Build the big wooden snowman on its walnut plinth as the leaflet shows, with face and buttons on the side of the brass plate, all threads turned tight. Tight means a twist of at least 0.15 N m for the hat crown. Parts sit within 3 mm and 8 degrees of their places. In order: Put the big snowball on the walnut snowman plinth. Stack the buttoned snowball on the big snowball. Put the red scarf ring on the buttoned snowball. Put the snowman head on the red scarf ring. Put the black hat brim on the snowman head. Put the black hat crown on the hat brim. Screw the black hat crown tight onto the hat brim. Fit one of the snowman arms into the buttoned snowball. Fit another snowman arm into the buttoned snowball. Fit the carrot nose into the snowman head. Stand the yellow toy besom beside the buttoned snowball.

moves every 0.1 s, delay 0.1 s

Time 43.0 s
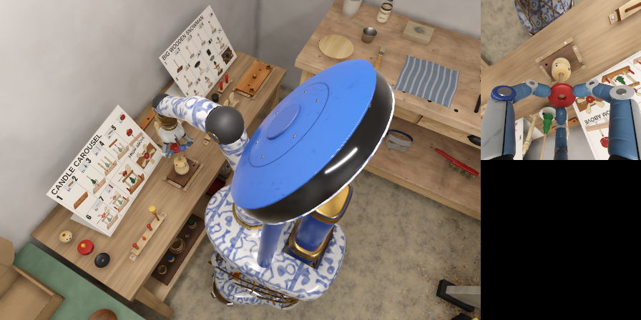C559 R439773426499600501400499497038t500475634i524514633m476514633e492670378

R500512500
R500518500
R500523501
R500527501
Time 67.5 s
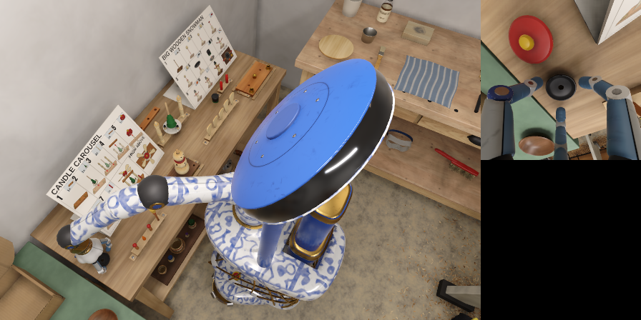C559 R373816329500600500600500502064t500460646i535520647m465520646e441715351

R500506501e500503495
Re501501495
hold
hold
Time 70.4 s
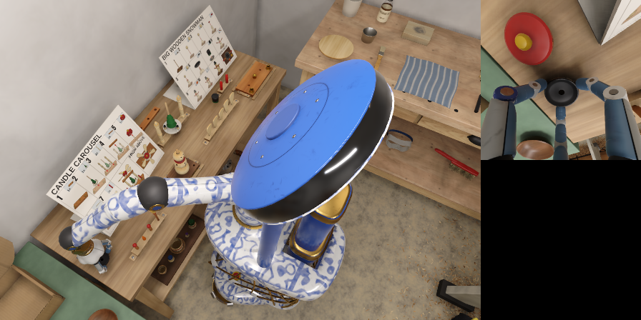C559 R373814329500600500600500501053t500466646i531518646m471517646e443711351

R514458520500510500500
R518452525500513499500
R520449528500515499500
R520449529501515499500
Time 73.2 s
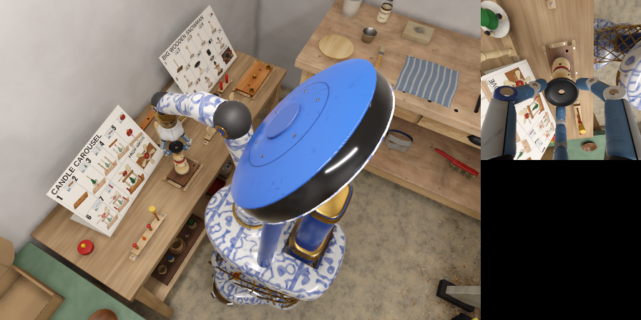C559 R438769425500600501538501408053t500466646i531518646m471517646e496669381

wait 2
R500500500
R500502500
R500505500500501501500
R499507500
R500509500501500500500
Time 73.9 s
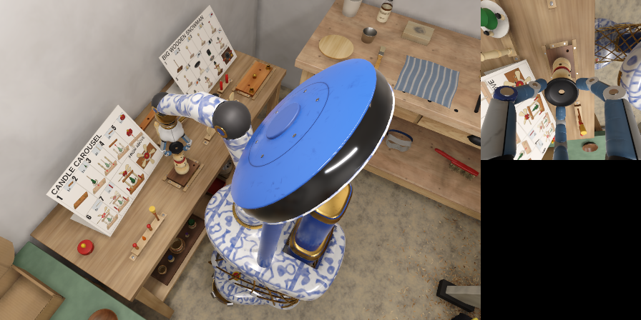C559 R438771425499600501537501407053t500466646i531518646m471517646e496669381

R500510500e493501498
R500510499
R500509500
R500509501
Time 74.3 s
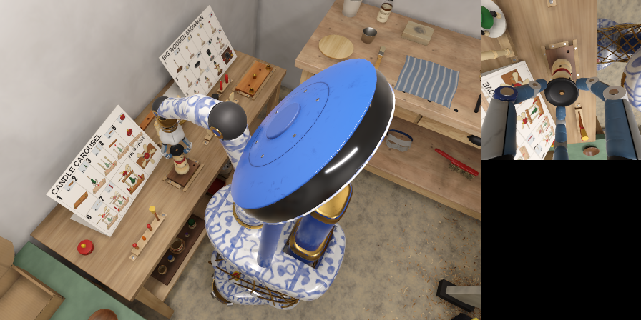C559 R438776425500600502538502407053t500467646i531518646m471517646e492670381

R500507500
R500505500
hold
R500501500
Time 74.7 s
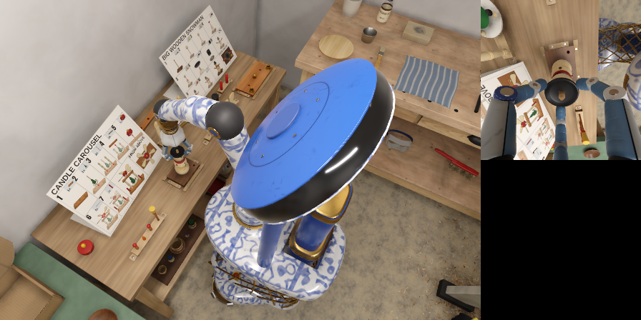C559 R438778425500600502537502407053t500467646i531518646m471517646e491670381

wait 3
Rt500503499i496498499m503498499
R500501500t500501500i499500500m501500500
Rt500499500i501500500m499500500
Rt500498500i501501500m499501500
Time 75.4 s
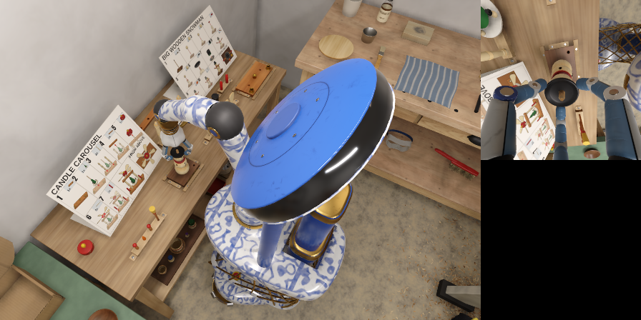C559 R438778425499600502537502407054t500466646i531518646m470517646e491670381

Rt500497500i502501500m498501500
Rt500497500i502501500m498501500
Rt500495500i504502500m496502500
Ri502501500
Rm497502500
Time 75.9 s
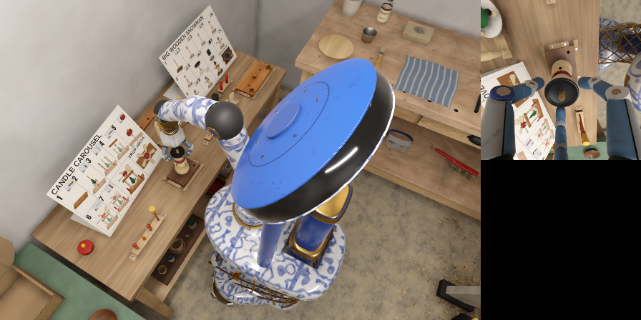C559 R438778425499600502538502407064t500460647i535520647m466519647e491670381

R500499500
R500495500
R500491501
R501483506500502500500
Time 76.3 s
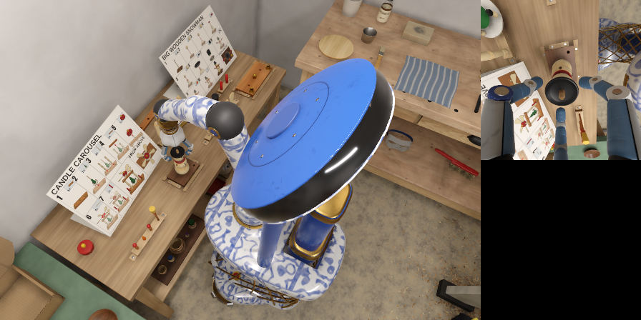C559 R438776426499600502538502407065t500459647i535520647m464520646e492670381

R504477513499506500500
R509482529499513500500
R513491545500519500500
R515497554500522500500
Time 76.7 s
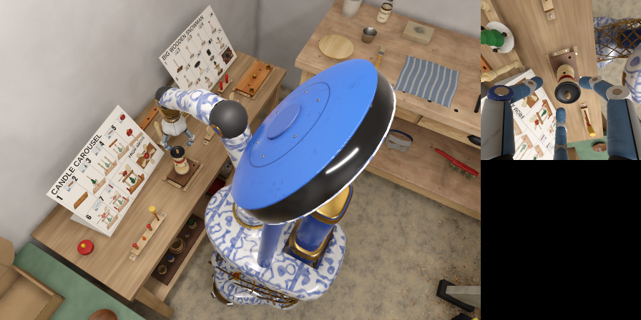C559 R441769435499600501524501403065t500459647i535520647m464520646e493670382

R517499558500524500500
R518500560500525500500e474514524
R518500561500525500500e474518528
R518500561501525500500e477520533
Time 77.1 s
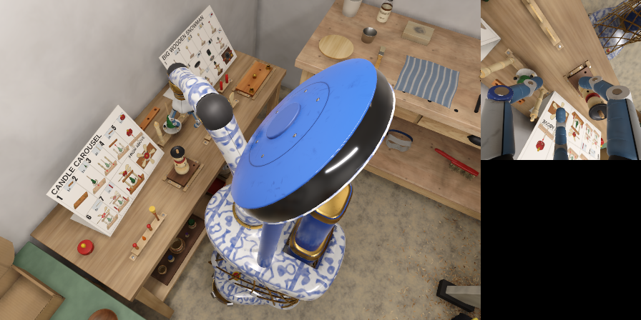C559 R448769460500600500488500401065t500459647i535520647m464520646e484674391

R518500561501526500500e480523537
R518500560501526501500e484526540
R517502559501525501500
R517506557501525500500
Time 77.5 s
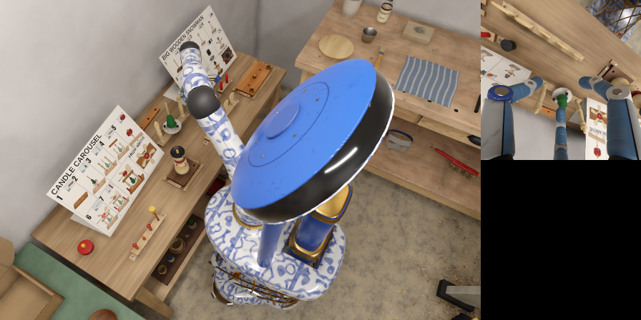C559 R455769486500600500452500412066t500459647i535520647m464520646e474685407

R516514554500525500500
R513528548500526501500
R511541542501526501500
R510548537501525500500
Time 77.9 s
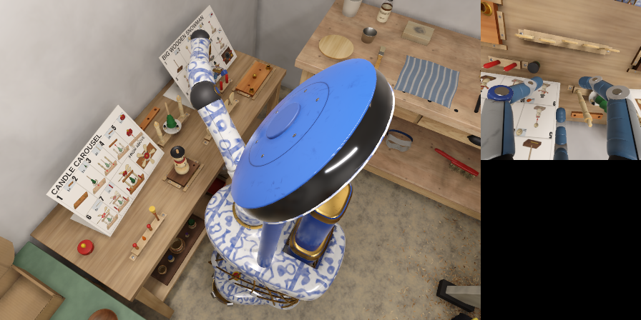C559 R461778509500600499422499437066t500459647i535520647m464520646e473701427

R510550535501525500500
R509549534501524500500
R508544531501522500500
R505530521502515501500
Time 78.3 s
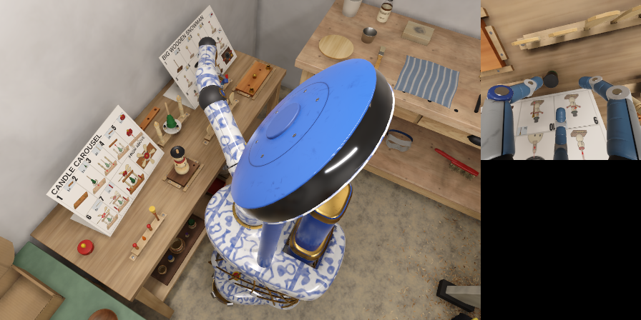C559 R466799524501600499405500469066t500459647i535520647m464520646e476722443

R502516511502508501500
R500506504
R500504503500502500500
hold
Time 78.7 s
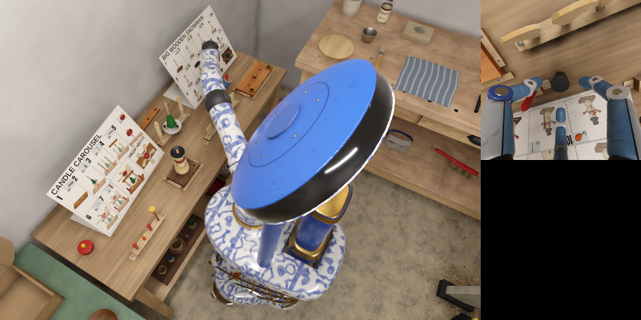C559 R467805528500600500402500480066t500459647i535520647m464520646e480732448

hold
hold
hold
hold
R500501500t500505500i496497500m505497500
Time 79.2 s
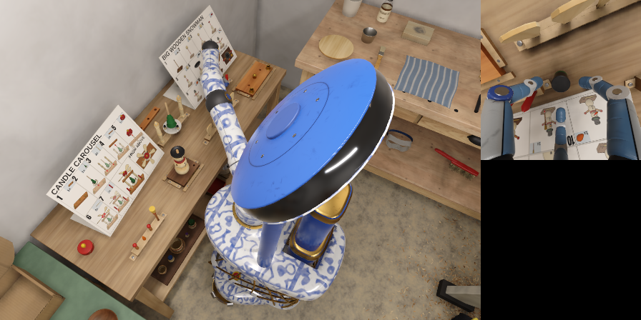C559 R467806528500600500402500481066t500459647i535520647m464520646e481734449

R500502500m509495500
R500505500t500505500i496498500m504498500
R500508499t500505500i496498500m504498500
R501509499501500501500t500505500i496498500m503499500
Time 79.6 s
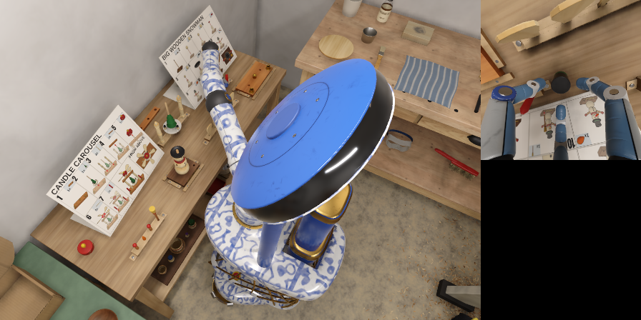C559 R467807528500600500402500481054t500465647i531518647m470517647e481734449

R501509500t500502499i496498499m504498499
R500510500t500506499i492496498m509495498
R500511500t500501500i499499500m501499500
R500509500t500504499i496498499m503498499
